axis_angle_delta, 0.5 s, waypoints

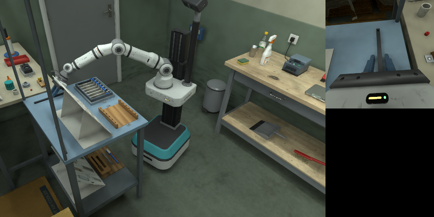R 745 -495 26, 68 -18 -71, -25 -97 0, 28. Base. Camera 1565 912 1071, -68 -41 -60, -56 83 7

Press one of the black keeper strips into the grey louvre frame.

position: 0.3 -0.1 -0.7
